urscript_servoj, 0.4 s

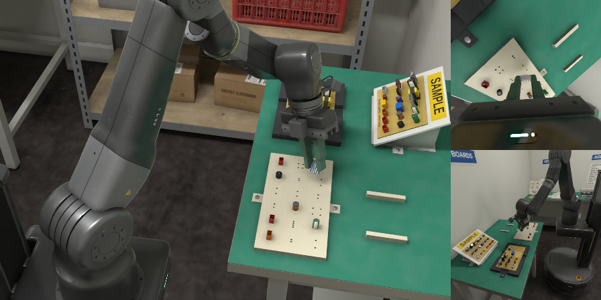R joints -55 41 91 -26 58 16, 445 309 51, 25 -31 -92, 77 -51 38, 21. Torso joints 381. Base. Camera 374 -618 960, -9 72 -69, 99 14 1
servoj([-0.9675, 0.7076, 1.5890, -0.4587, 1.0148, 0.2830])
rq_move(206)
set_torso([0.381])
set_base([0.000, 0.000, 0.0000])

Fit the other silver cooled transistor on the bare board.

servoj([-0.9563, 0.6216, 1.8300, -0.7913, 0.6520, 1.1025])
rq_move(227)
set_base([0.000, 0.000, -0.0001])
